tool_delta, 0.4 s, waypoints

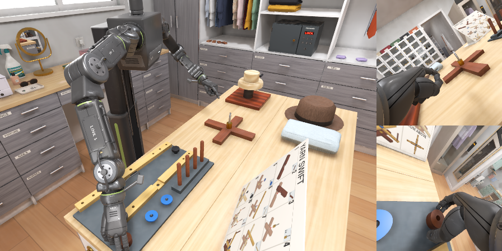R -188 602 358, 0 100 0, 20 0 -98, 49, tips 12 8 104, 20 70 105, 6 70 105, -8 34 55, -18 33 50. L 132 553 1157, 23 89 -39, -67 44 60, 0, tips 28 -66 79, 24 -92 102, 4 -33 54, -8 -32 49, -18 -32 46. Base. Camera 629, -1 54 84, 100 1 0

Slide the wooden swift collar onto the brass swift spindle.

R500500501500500500482t500512500i500489500m500489500r500500500l500500500 L500500500500500500500t500500500i500500500m500500500r500500500l500500500 B500500500
